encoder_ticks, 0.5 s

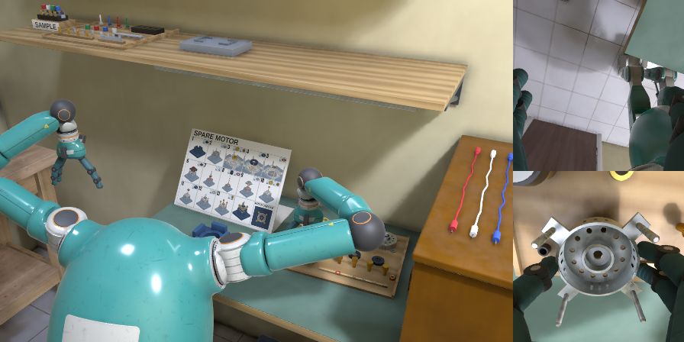R joints 106 113 -72 125 -73 86 -49, 383 -382 920, 0 -1 -100, -5 -100 1, 73, tips 0 -47 146, 12 43 147, -12 43 147. L joints 128 109 -56 121 -51 116 -37, 319 341 1095, 0 0 -100, 0 -100 0, 126, tips 0 75 145, 12 -74 147, -12 -74 147. Torso joints 375. Camera -834 -500 1815, 86 20 -46, 22 -98 0
3249,3330,1228,3474,1215,3026,1489,73,0,-47,146,12,43,147,-12,43,147,3501,3286,1407,3428,1467,3364,1626,126,0,75,145,12,-74,147,-12,-74,147,375

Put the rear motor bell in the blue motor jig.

3395,3111,1259,3471,1272,3130,1800,58,0,-29,144,12,29,146,-12,29,146,3502,3286,1408,3428,1467,3365,1626,126,0,75,145,12,-74,147,-12,-74,147,374
